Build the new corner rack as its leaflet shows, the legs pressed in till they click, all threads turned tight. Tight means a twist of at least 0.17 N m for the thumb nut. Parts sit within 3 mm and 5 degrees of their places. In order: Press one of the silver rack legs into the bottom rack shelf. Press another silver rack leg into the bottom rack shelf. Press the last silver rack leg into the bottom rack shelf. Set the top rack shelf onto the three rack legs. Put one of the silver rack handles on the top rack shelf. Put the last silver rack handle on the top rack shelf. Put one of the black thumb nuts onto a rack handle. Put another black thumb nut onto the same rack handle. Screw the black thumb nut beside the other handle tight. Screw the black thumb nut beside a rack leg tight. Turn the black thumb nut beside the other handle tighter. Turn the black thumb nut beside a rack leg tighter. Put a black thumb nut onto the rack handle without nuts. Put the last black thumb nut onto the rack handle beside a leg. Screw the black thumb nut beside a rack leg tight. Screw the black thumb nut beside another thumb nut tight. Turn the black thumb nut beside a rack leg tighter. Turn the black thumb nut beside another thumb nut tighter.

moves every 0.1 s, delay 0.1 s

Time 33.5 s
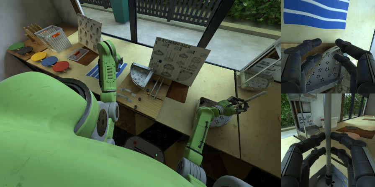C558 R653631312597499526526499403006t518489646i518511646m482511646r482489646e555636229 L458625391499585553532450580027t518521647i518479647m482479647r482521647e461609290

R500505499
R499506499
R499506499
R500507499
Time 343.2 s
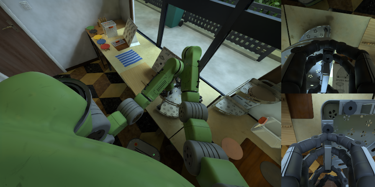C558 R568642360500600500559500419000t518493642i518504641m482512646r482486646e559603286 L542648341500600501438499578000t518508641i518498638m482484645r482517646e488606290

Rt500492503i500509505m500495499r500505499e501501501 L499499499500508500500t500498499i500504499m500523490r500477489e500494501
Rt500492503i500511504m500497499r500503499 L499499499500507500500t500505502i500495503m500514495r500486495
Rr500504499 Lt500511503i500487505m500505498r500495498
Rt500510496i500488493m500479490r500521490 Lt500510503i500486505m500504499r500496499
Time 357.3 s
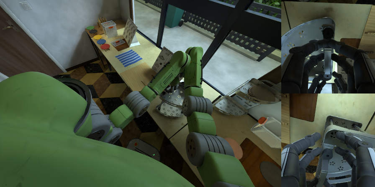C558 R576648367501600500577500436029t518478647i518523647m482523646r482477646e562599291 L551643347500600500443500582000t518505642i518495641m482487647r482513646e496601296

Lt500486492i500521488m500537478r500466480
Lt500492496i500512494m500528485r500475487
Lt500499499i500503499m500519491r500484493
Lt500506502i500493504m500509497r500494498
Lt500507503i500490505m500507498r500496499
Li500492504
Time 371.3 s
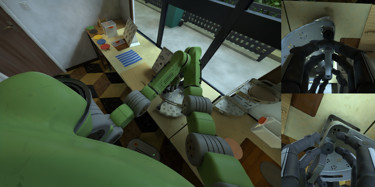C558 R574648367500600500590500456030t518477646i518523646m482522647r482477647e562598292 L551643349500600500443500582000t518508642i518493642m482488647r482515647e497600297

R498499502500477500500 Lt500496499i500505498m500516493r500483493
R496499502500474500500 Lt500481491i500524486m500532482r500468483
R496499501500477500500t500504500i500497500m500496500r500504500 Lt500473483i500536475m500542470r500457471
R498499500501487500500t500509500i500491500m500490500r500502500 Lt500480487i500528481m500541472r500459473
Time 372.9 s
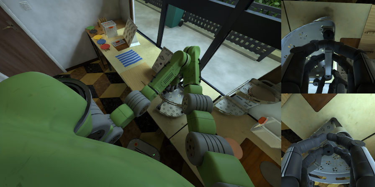C558 R573648369500600500600500495000t518491643i518505642m482518646r482483646e561596293 L551643349500600500443500582000t518505641i518495641m482488646r482514646e496600297

R500499498500507500500t500494502i500508503m500493498r500505498 Lt500504502i500496503m500511496r500489496
R501499498500508500500t500503499i500496498m500484494r500515495 Lt500508503i500490504m500505498r500495498
R501500498500508500500t500513494i500482491m500473488r500525489
R501499498500508500500t500514494i500480490m500471486r500527487 Lt500497498i500504498m500516493r500483493
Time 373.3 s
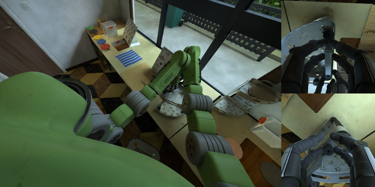C558 R573648369500600500599500484000t518491643i518505642m482518646r482483646e561596293 L551643349500600500443500582008t518512644i518487645m482487647r482515647e497600297

R501499499500508500500m500471486r500528487 Lt500482491i500524487m500532482r500468483
R501499499500508500500t500505498i500493497m500476490r500523490 Lt500473484i500536475m500542470r500457471
R501499498500508500500t500498501i500503501m500486495r500513495 Lt500480488i500528481m500541472r500459473
R501499498500508500500t500492503i500512505m500495499r500504499 Lt500487493i500519489m500533480r500466481
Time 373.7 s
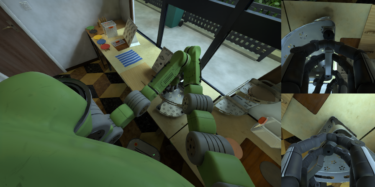C558 R574648369500600500596500472000t518492643i518504641m482518646r482483646e562596293 L551643349500600500443500582000t518504641i518495641m482489646r482514646e496600297

R501499498500508500500i500511504 Lt500494497i500510495m500525487r500475488
R500499498500509499500t500497500i500504501m500490496r500510497 Lt500501500i500501500m500516493r500484493
R500499497500509499500t500507497i500490495m500481492r500519493 Lt500508503i500491504m500506498r500494498
R500499497500508500500t500516492i500478488m500470485r500529486 Lt500508503i500491504m500505498r500494498
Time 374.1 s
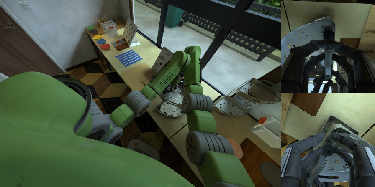C558 R574648368500600500592499460007t518487644i518510643m482518646r482483646e562596293 L551643349500600500443500582000t518507642i518493642m482488647r482515647e496600297

R501499498500507500500t500519491i500473485m500464480r500535481 Lt500505502i500494503m500507498r500492498
R500499498500505500500t500513494i500483490m500465481r500533482 Lt500489495i500515492m500524488r500475489
Rt500509496i500488494m500469485r500529485 Lt500476487i500532480m500538476r500462477
Rt500501499i500498499m500479491r500520491 Lt500474485i500534476m500542470r500458471
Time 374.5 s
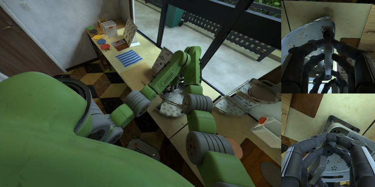C558 R575648368500600499589499454000t518492642i518503640m482517646r482484646e562597293 L551643349500600500443500582000t518505642i518495641m482488646r482514647e496600297

R499499498500499500500t500490502i500513504m500495498r500504498 Lt500483490i500523485m500537475r500462476
Rt500483504i500521506m500505500r500494500 Lt500491495i500514492m500529484r500471484
Ri500520506m500506501r500494501 Lt500497499i500505498m500521491r500479491
Rt500492502m500505500r500494501 Lt500504501i500496502m500511496r500489496
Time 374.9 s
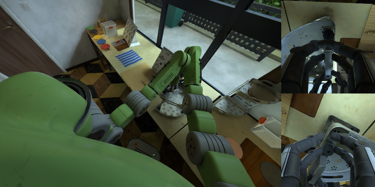C558 R574648368500600499589499455025t518478646i518519646m482521646r482480646e562597293 L551643348500600500443500582000t518505642i518494641m482488646r482514646e496600297

Ri500504501r500497501 Lt500508503i500490504m500505498r500495498
Rm500501500r500499500 Lm500506498
Lt500496498i500506497m500518492r500482492
Rt500501500m500499500 Lt500481490i500526486m500533481r500467482
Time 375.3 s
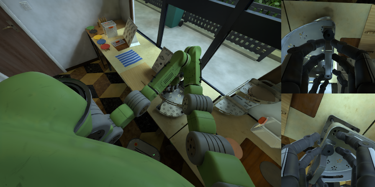C558 R574648368500600499589499455032t518476646i518524647m482523647r482477647e562597293 L551643349500600500443500582008t518511644i518487644m482488647r482515647e497600297

Lt500473484i500536476m500542470r500457471
Ri500499500 Lt500480488i500528481r500458472
Lt500484490i500523485m500538475r500462476
Lt500497497i500509495m500523487r500476487
Lt500515503i500488504m500500498r500498498
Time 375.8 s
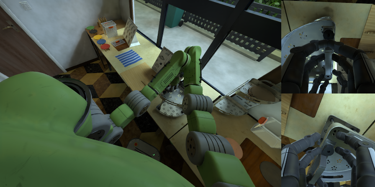C558 R574648368500600499589499455030t518477646i518523647m482523647r482477647e562597293 L551643349500600500443500582000t518505642i518495641m482488646r482514646e496600297

Lt500524504i500476506m500488500r500510500
Lt500522504m500487500r500511500
Lt500512502i500485503m500487501r500511501
Lt500502501i500495501m500494501r500505501
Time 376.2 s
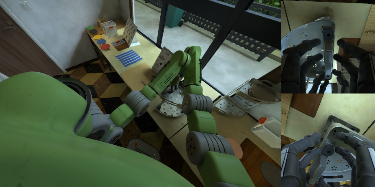C558 R574648368500600499589499455030t518477646i518523647m482523647r482477647e562597293 L551643349500600500443500582039t518528646i518473647m482477646r482524646e496600297

Li500501500m500499500r500501500
Lt500498500r500499500
Lt500498500
Lm500501500
Li500501500
Lt500499500
Li500502500
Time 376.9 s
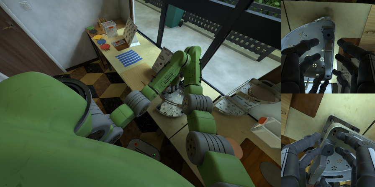C558 R574648368500600499589499455030t518477646i518523647m482523647r482477647e562597293 L551643349500600500443500582034t518525646i518475647m482476646r482524647e496600297

hold
Lt500499500
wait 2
L500489498
L500479499502500498500
L501473500506500493500
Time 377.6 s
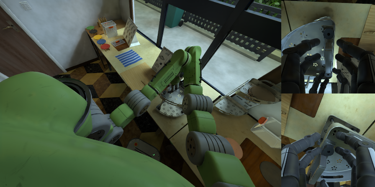C558 R574648368500600499589499455030t518477646i518523647m482523647r482477647e562597293 L551639348502600501443500582033t518524646i518476647m482476646r482524647e496598297

R500497498 L499472501511501489500t500503501i500497500m500496500r500503500
R499487498 L490476506514506490500t500509501i500491500m500491500r500509500
R499476498501500500500 L481483512514511493500t500514500i500486500m500486500r500514500
R499468499505500499500 L472490519513517498500t500516500i500484500m500484500r500516500e483516497
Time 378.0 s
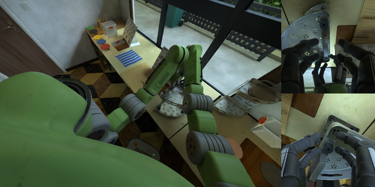C558 R574643368500600500589500455030t518477646i518523647m482523647r482477647e562594293 L548629352517597519450492586047t518532647i518469647m482469647r482531647e489603292

R500466499509501499500t500497500i500503500m500503500r500497500e500500492 L465495525512521502500e484515502
R503469496515503498500t500491500i500509500m500509500r500491500e499512481 L463497529512522504500e485512503
R507474491519506498500t500486500i500514500m500514500r500486500e501510486 L463497530513522505500e485509504
R515485481516514500500t500483500i500518500m500518500r500483500 L463497530513522506500
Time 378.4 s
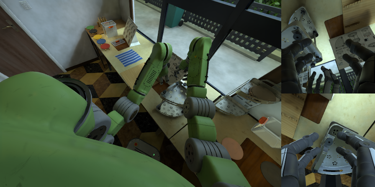C558 R576629367503598520587507451045t518469646i518530647m482530647r482470647e562598284 L533626365521593530480474595069t518543647i518458647m482457647r482542647e482608292

R523492473511522503500r500487500 L461496529514521507500
R527498471508526504500e506511487 L457497522514521508500e483511500
R529498472507527505500e504504489 L453497515513520508500e481513494
R530499472507527505500e505504488 L451498503512519508500e479513485
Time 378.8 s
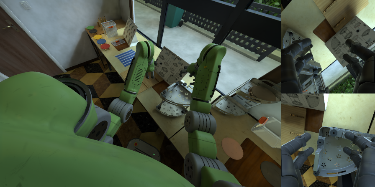C558 R587626357508594532564520426069t518457646i518543647m482543647r482458647e564606273 L514624376523588541514456588070t518543647i518457647m482457647r482543647e474611292

R529498473507526505500 L454497494512517507500
R530499473508526505500 L465497495510513506500
R531498474508526506500 L477498500506509505500
R533498476508526507500 L490500502503505503500
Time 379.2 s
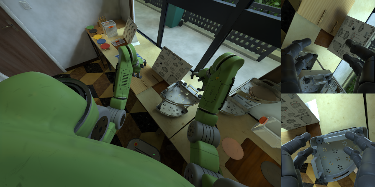C558 R601624347514591540529534411070t518457646i518543647m482543647r482457647e568612264 L499623376525584548535446576070t518543647i518457647m482457646r482543647e468615285

R534499476509525508500 L498500502
R530499468509524508500
R524498457509524508500
R515497450509523508500
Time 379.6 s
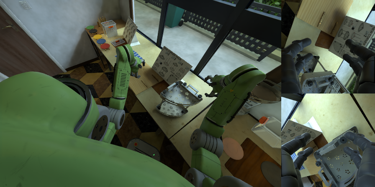C558 R613624332519587546490548413070t518457646i518543647m482543647r482457647e570619253 L498623376524584548537446575070t518543647i518457647m482457646r482543647e467615284

R509497450508521507500
R507498462506517505500
R508499479504512504500
R506501492501506502500
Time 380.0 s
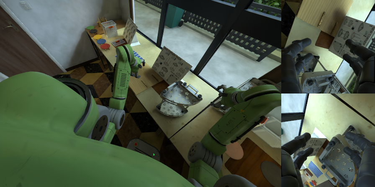C558 R618623318524583550464555425070t518457646i518543647m482543647r482457647e569625244 L498623377525584549537445575070t518543647i518457647m482457646r482543647e467615286

hold
R500500500
R499498499500500500500
hold
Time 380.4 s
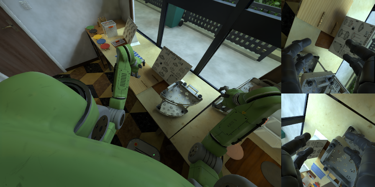C558 R618623316525584549463555425070t518457646i518543647m482543647r482457647e568624243 L498623376524584549537446575070t518543647i518457647m482457647r482543647e467615285

hold
L499499498
hold
L499500499
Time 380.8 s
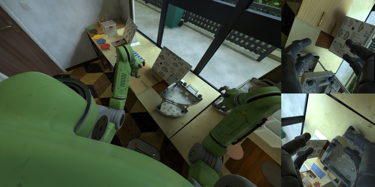C558 R618623317525584549463555425070t518457646i518543647m482543647r482457647e569624243 L498623377524584549537446575070t518543647i518457647m482457646r482543647e467615285

hold
hold
hold
hold
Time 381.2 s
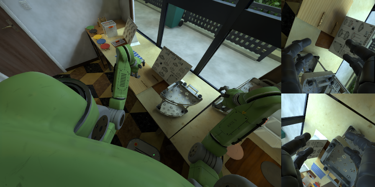C558 R618623317525584549463555425070t518457646i518543647m482543647r482457647e568624243 L498623376524584549537446575070t518543647i518457647m482457646r482543647e467615285

hold
hold
hold
hold
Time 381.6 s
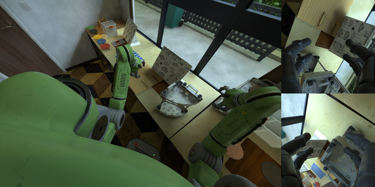C558 R618623317525584549463555425070t518457646i518543647m482543647r482457647e568624243 L498623376524584549537446575070t518543647i518457647m482457646r482543647e467615285

hold
hold
hold
hold
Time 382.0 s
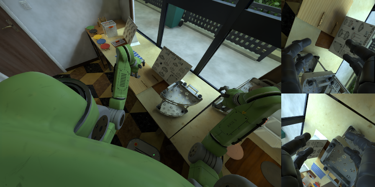C558 R618623317525584549463555425070t518457646i518543647m482543647r482457647e568624243 L498623376524584549537446575070t518543647i518457647m482457646r482543647e467615285

done
